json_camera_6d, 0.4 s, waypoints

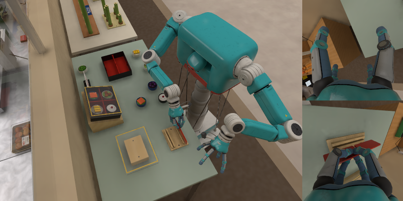R 155 145 1167, 22 90 38, -47 44 -76, 2, tips 0 -8 122, 8 0 122, 0 8 122, -8 0 122. L 276 276 966, -37 84 41, -57 -55 61, 126, tips 0 73 123, 73 0 123, 0 -73 123, -73 0 123. Base. Camera 1107, -3 -58 -81
{"right": {"position": [0.155, 0.145, 1.167], "rotation": [0.855, 0.015, -0.519, -0.472, 0.440, -0.764], "gripper": 0.002, "thumb": [0.000, -0.008, 0.122], "index": [0.008, 0.000, 0.122], "middle": [0.000, 0.008, 0.122], "ring": [-0.008, 0.000, 0.122]}, "left": {"position": [0.276, 0.276, 0.966], "rotation": [-0.734, 0.010, -0.679, -0.572, -0.548, 0.611], "gripper": 0.126, "thumb": [0.000, 0.073, 0.123], "index": [0.073, 0.000, 0.123], "middle": [0.000, -0.073, 0.123], "ring": [-0.073, 0.000, 0.123]}, "base": [0.000, 0.000, 0.000]}

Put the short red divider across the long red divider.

{"right": {"position": [0.111, 0.076, 1.176], "rotation": [0.802, 0.111, -0.586, -0.579, 0.384, -0.719], "gripper": 0.000, "thumb": [0.000, 0.017, 0.103], "index": [-0.026, 0.000, 0.090], "middle": [0.000, -0.026, 0.090], "ring": [0.026, 0.000, 0.090]}, "left": {"position": [0.276, 0.277, 0.966], "rotation": [-0.735, 0.010, -0.678, -0.572, -0.548, 0.611], "gripper": 0.126, "thumb": [0.000, 0.073, 0.123], "index": [0.073, 0.000, 0.123], "middle": [0.000, -0.073, 0.123], "ring": [-0.073, 0.000, 0.123]}, "base": [0.000, 0.000, 0.000]}
